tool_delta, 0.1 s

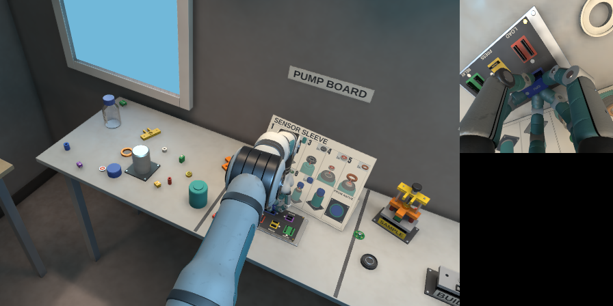R 198 953 819, -4 100 -8, 45 9 89, 11, tips 0 -17 147, 22 -4 145, 6 10 143, -5 10 144, -21 -4 144. Base. Camera 1754, 4 67 74, 100 -6 0

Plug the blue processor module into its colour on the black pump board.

R501498503500500500501t500527482i469507479m486478479r515476477l530506480 B500500500
